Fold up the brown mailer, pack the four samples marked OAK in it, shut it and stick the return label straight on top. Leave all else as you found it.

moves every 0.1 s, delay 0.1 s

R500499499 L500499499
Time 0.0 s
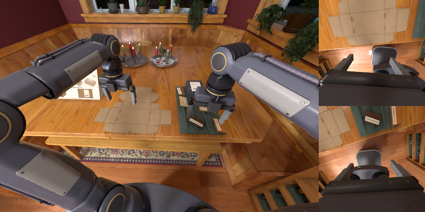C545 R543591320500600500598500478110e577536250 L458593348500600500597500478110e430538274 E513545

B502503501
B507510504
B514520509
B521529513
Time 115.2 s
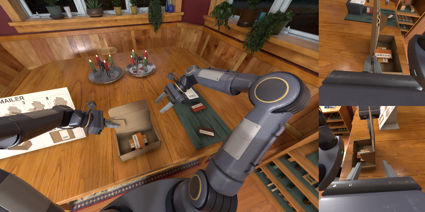C546 R499611356430566474465500594064e572548304 L448628337572564527535499406005e421541262 E483546

R473451504504500490500
R463462506504500491500
R452473508503500492500
R446486506502500493500
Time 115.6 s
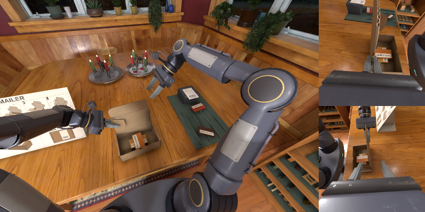C546 R486592358440577478465500594054e565546304 L448628337572564527535499406005e421541263 E483546

R444496500502500495500
R449510492502500497500
R463528484
R479531477500500500500
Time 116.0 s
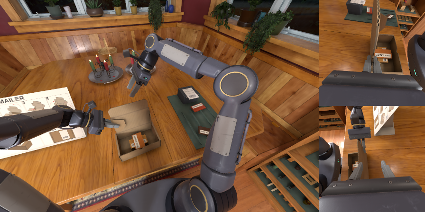C546 R463593357446582479465501594054e551549314 L448628337572564527535499407005e421541262 E483546

R499520470498500499500
R510511469496500499500
R511515472494500498500
R509522477492500497500
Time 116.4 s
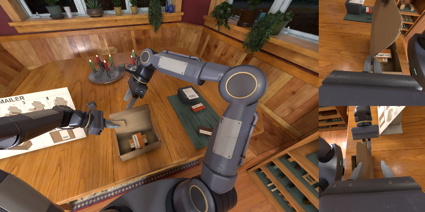C546 R462601346447582476465505594054e553547311 L448628337572565526534500406005e421541262 E483546

R507528481492500497500
R505529484492499497500
R504527488492499497500
R503521492494500498500
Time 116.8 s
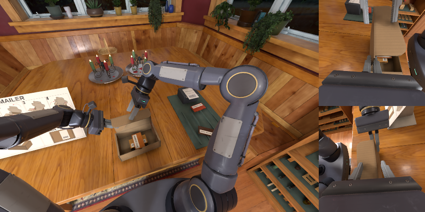C546 R465612339451581467465517592054e554547311 L448628337572565526534500406005e421541262 E483546

hold
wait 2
L500499500500499500511
hold
hold
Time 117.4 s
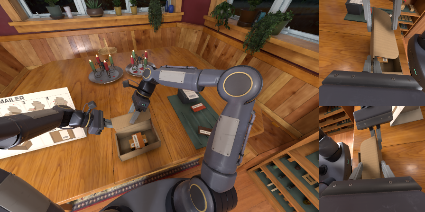C546 R465616338452580464466521592054e554549313 L448628337572564526534500406005e421541263 E483546

hold
hold
hold
L501499497500500500526
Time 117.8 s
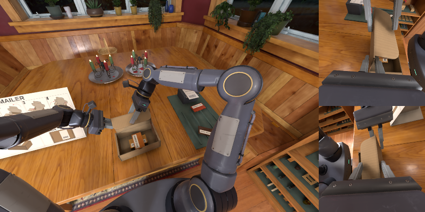C546 R465616338452580464466521592055e554549313 L448628337572564527535500406017e421541263 E483546

L501499493
L501498490500500500535
L500497488
L499497488500500500531
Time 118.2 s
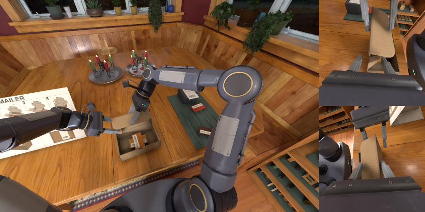C546 R465616338452580464466521592055e554549313 L448628334572564527535500406064e421540260 E483546

R501501500 L498497490
L487490491500500500524
L470479491
L462475501
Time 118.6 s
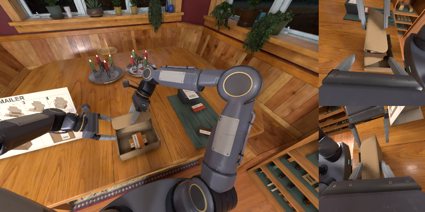C546 R465616338452580463466521592055e554549313 L443624330572564527535500406104e420539256 E483546

L466479521499500502496e501504517
L476488538497500505506
L489499547495501508500
L503512544492501508500
